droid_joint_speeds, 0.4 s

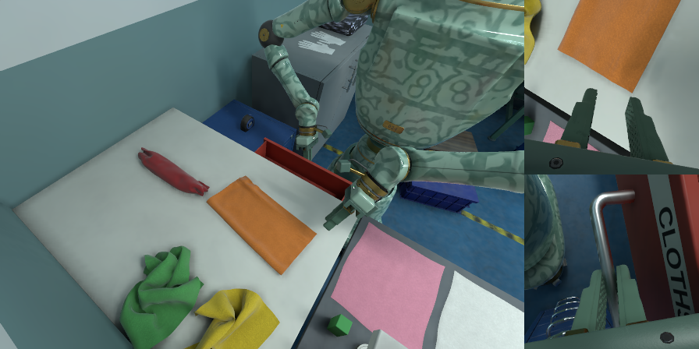R joints 23 61 -88 118 10 -39 6, 240 -200 685, 30 38 -88, 94 4 34, 12. L joints 95 13 -124 100 48 -58 50, 518 -6 855, 57 -27 -78, -82 -16 -55, 30. Torso joints 330. Base. Camera 854 4 1405, -50 -34 -79, -61 79 4

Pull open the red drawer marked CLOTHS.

[-0.02, 0.03, -0.04, 0.05, 0.08, -0.03, -0.02, 0.93, 0.00, 0.00, 0.00, 0.01, 0.00, 0.00, 0.00, 0.73, 0.000, 0.000, 0.000, 0.000]
